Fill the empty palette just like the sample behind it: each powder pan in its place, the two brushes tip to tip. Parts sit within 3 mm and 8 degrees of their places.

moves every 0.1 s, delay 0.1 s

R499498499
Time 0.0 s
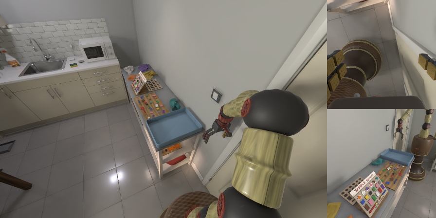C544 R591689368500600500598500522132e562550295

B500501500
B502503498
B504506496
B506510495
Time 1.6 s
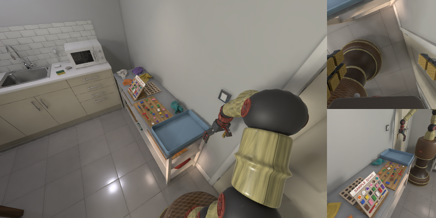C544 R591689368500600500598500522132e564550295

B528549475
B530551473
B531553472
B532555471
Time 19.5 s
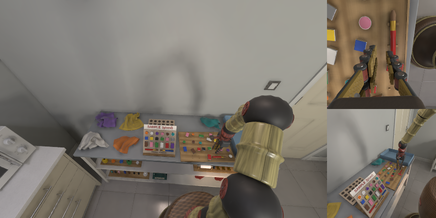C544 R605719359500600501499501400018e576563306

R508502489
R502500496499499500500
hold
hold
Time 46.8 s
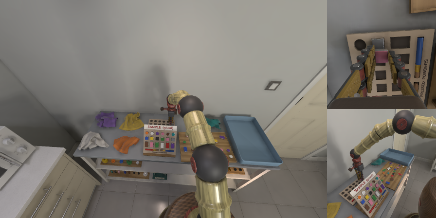C544 R517721431501600500492500400025e532592344

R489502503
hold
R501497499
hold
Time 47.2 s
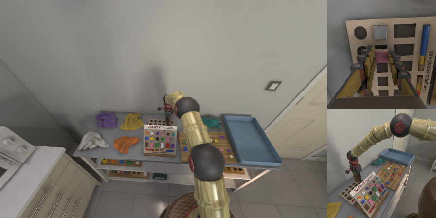C544 R513722433500600500493500400025e528595345

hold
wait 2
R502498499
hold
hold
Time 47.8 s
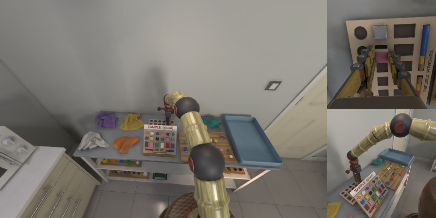C544 R513722433500600500493500400025e529595345

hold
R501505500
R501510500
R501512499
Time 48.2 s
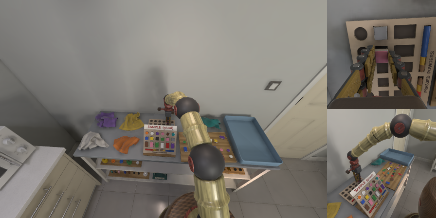C544 R513725433500600499493500400025e528597346

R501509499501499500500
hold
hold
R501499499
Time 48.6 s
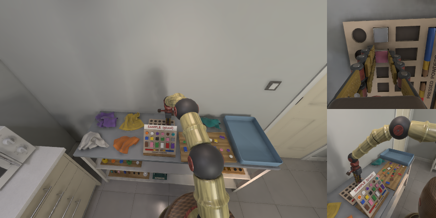C544 R513727433500600500494500400025e528598347

hold
R501499499500500500510
R501499499500500500508
hold
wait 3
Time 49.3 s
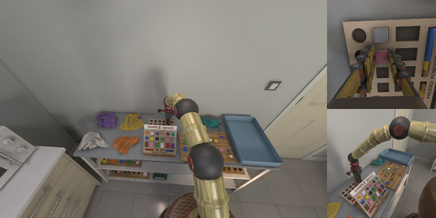C544 R513727433500600500494500400032e528598347

hold
hold
R501488499
R503478498
R511477492
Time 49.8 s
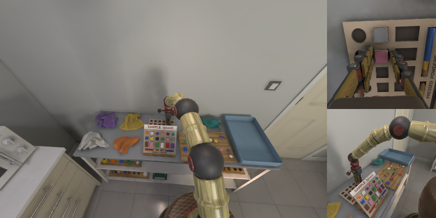C544 R513725433500600500494500400033e529595345

R523485482
R535490474500499500500
R542491469500498500500
R546493466
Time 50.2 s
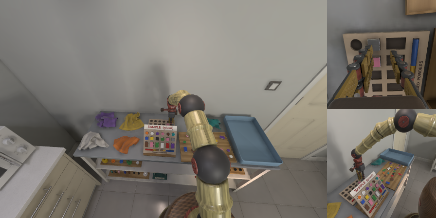C544 R522720427500600501495501400033e533588341

R546494466499498500500
R545495466
R544496467499498500500
R545497466
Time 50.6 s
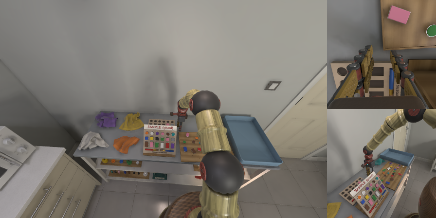C544 R542717411500600501498501400033e545576332

R545497466499499499500
R545498466500498499500
R544498466
R545499466499498499500
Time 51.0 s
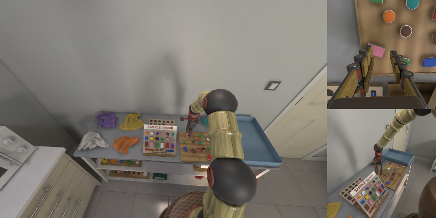C544 R561717398499600501500501400033e555570324

R545499466
R544501466499498499500
R543501467
R541502468
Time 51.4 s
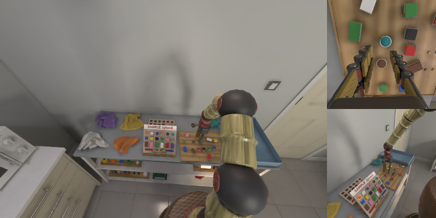C544 R580718384500600501503501400033e564567318

R538503471500499499500
R529503477
R520504484499499499500
R510502492
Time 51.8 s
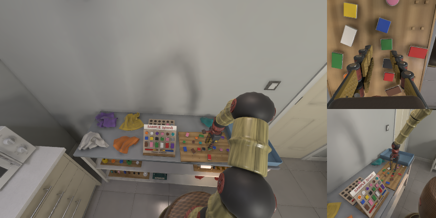C544 R593719374500600501504501400033e570566315

hold
hold
hold
hold
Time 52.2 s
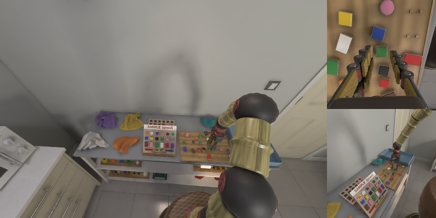C544 R596720372500600500504500400033e571567314

hold
R499498498
hold
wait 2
R499510499500499500500
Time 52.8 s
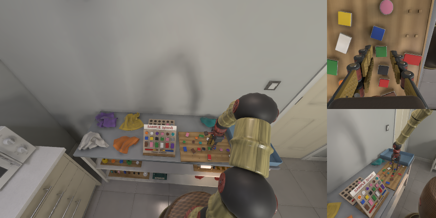C544 R595720372500600500504500400033e571567314

R499520498501498500500
R499519498
R500509500
R499502499500500500500
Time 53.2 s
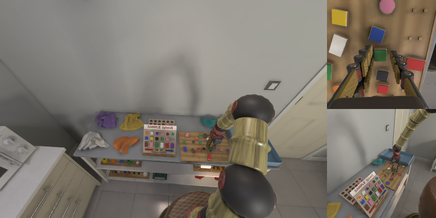C544 R595727372500600500506500400033e572571317

hold
hold
hold
R500499499500500500487
hold
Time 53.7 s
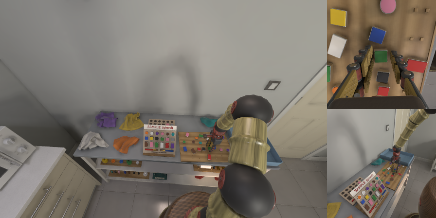C544 R595728372500600500506500400033e573571318

R499498499
hold
R499498499
hold
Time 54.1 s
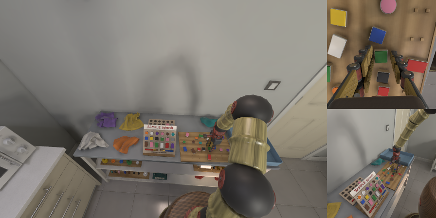C544 R595728372500600500506500400030e573571318

hold
hold
R500497499500500500494
R499488498
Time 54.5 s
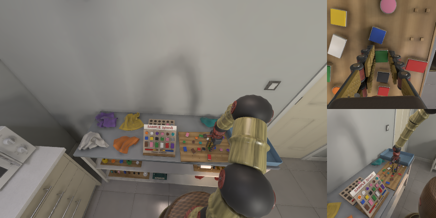C544 R595728372500600500506500400025e573571318

R497478499
R489478507
R478486516500501500500
R467493525
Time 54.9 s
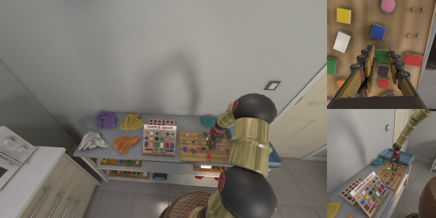C544 R594721373500600500506500400025e570567316

R460494530500502500500
R457494532
R456494532501502501500
R456495531
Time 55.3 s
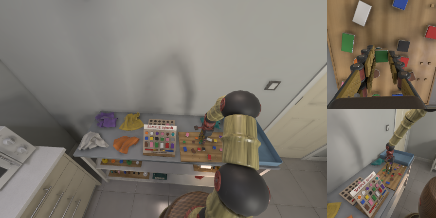C544 R579719385501600499504499400025e562569321

R456496531501502501500
R455497531
R455498530501502500500
R455498530
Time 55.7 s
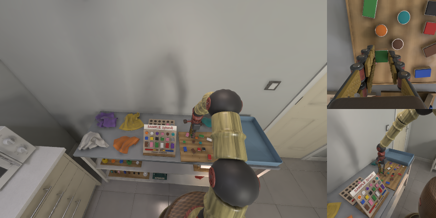C544 R558718400501600499501499400025e550573329

R455498530501502501500
R455499529
R455500528501502501500
R455501527
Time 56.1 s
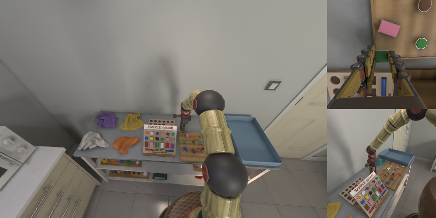C544 R542718411500600500499500400025e543578334

R454500527501502500500
R454501527
R454502526501502501500
R456503523
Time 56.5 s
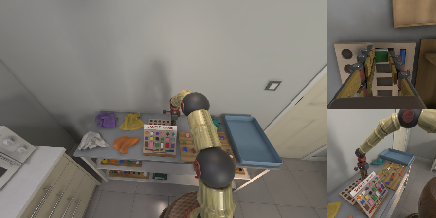C544 R520719425501600500496500400025e531588341

R460503520500501501500
R469504515
R478504510501501500500
R489502505
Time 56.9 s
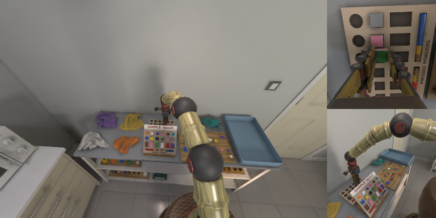C544 R505722432501600499494499400025e524597345

hold
hold
R502498499500500501500
hold
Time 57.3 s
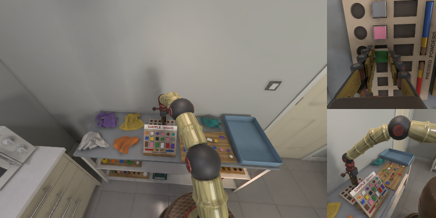C544 R503722433501600500494500400025e523597345

hold
hold
hold
R502497499
R503497499
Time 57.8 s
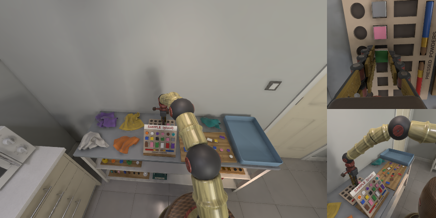C544 R503722433500600500494500400025e523597346

hold
hold
hold
R501504500
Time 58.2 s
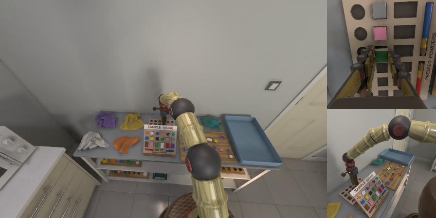C544 R503722433500600500494500400025e523597346

R501510500
R501512499
R501508499
R501503498
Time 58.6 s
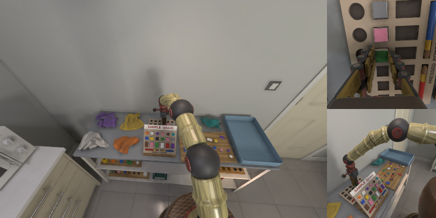C544 R503727434500600500494500400025e523600347

hold
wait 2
R501499499500500500510
R501499499500500500509
hold
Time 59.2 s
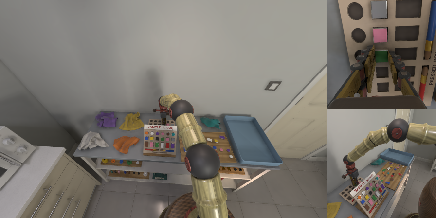C544 R503727434500600500494500400025e523600347

hold
hold
hold
hold
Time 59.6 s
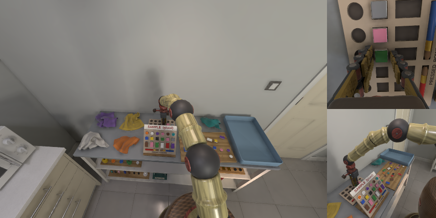C544 R503727434500600500494500400034e523600347

hold
R501488499
R503478498
R513476494
R527485486500501500500
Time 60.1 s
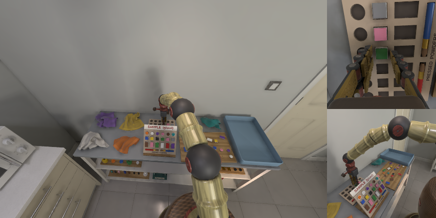C544 R504722433500600500494500400034e524597345

R540490480
R547492476500501500500
R549493473500501500500
R549494471499502500500
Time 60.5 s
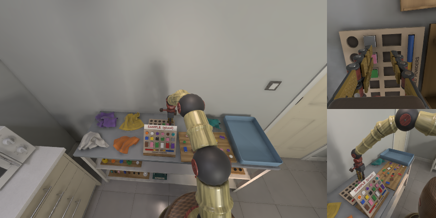C544 R523718423500600501492501400034e534585339

R548495470
R547496469
R546496467500501499500
R545497466
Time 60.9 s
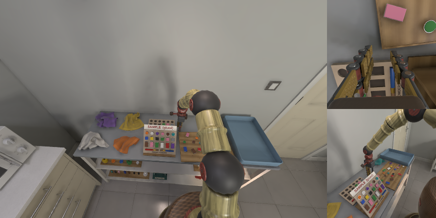C544 R540717412500600500491500400034e541579334

R544497465499501499500
R543498463499502500500
R542499462
R541500461
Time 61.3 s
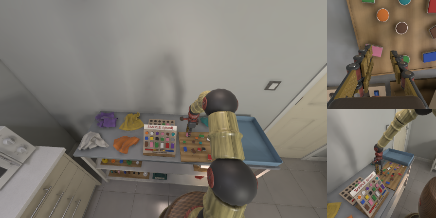C544 R560717396499600501488501401034e553570325

R540500461499501499500
R538501460
R535502461500501499500
R531503463500501499500
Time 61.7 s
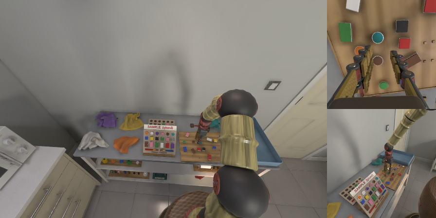C544 R576718380499600501487501401034e561566317

R524504471
R516504479
R507502489
hold
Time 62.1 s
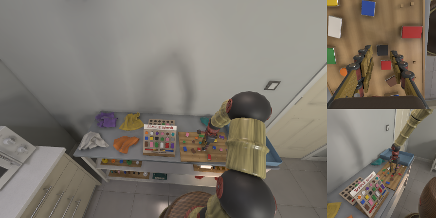C544 R584720371500600501486501401034e565565314

R499499499
hold
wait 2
R498498499
hold
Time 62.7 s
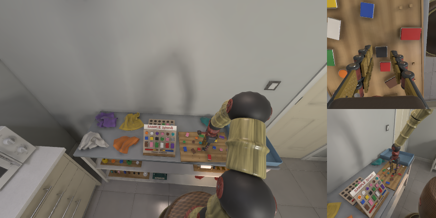C544 R584720371500600500486500401034e565565314

hold
hold
R499509499
R499519499
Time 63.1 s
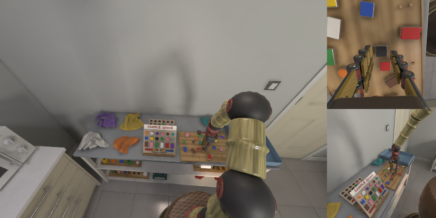C544 R584721371500600500486500401034e565566315

R499519499
R500510499
R500503498
hold
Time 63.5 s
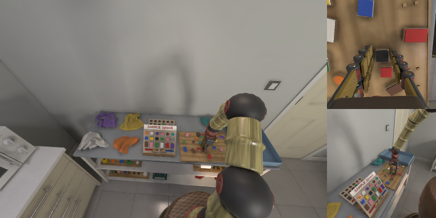C544 R583728371500600500486500401034e566569317

R499498499
hold
hold
hold
R499498499500500500486
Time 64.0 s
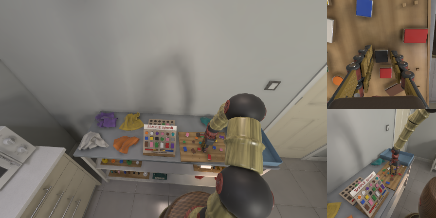C544 R583728371500600500486500401034e566569318

hold
hold
hold
hold
hold
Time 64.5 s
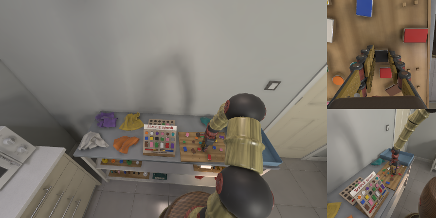C544 R583728371500600500486500401026e566569318

hold
R500499499500500500494
R500493499
R499482498
R495477504
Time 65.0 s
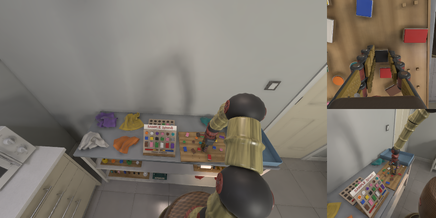C544 R583727371500600500486500401025e566569317

R487482514
R478490527
R469493536500499500500
R464494540
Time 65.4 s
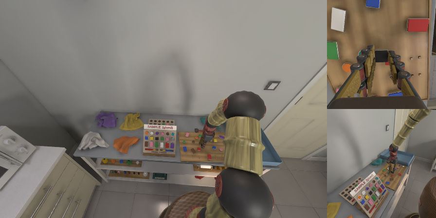C544 R579720377500600500486500401025e562567318

R462494539501499500500
R461495537501498501500
R460495536
R459496535
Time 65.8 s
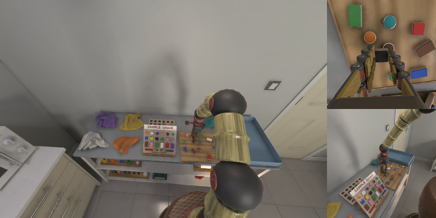C544 R561719395501600500489500401025e552572326

R458497534501499500500
R456498533
R455499531
R455499529501499501500
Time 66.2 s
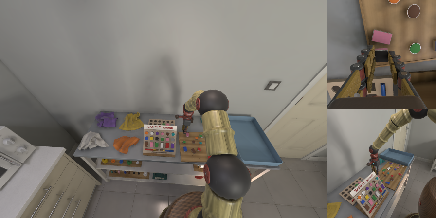C544 R544718410501600500490500401025e543578334

R454499527
R453499526501499501500
R452500524
R451501523500499501500
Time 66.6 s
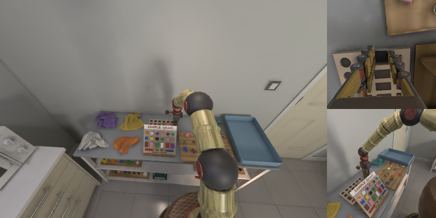C544 R524719422501600500491500400025e533585340

R450502521
R452503519501498500500
R454503516
R461503513
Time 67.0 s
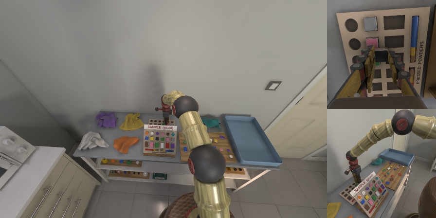C544 R504720430501600499493500400025e522595344

R472504509
R484503505
R494501501
hold
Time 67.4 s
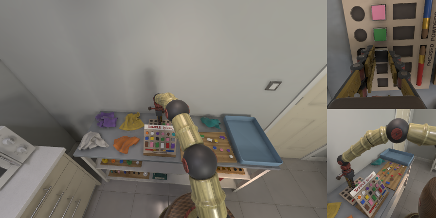C544 R493722434501600500493500400025e518600346

hold
hold
hold
hold
R503499499
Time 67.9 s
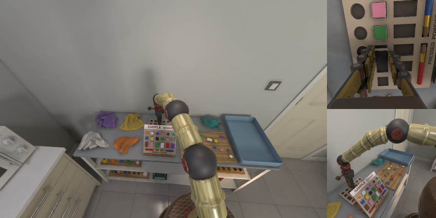C544 R493722434501600500493500400025e518600346

hold
hold
hold
R500504499500499500500
R500509500
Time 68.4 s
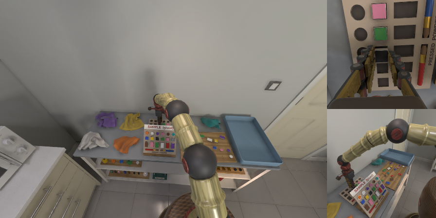C544 R493723434501600500493500400025e518600346

R501511499
R501508500
hold
hold
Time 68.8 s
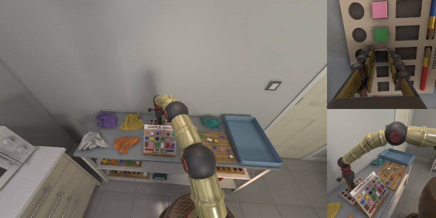C544 R493727434501600500494500400025e518603347

hold
R501499499500500501510
R501499499500500501507
hold
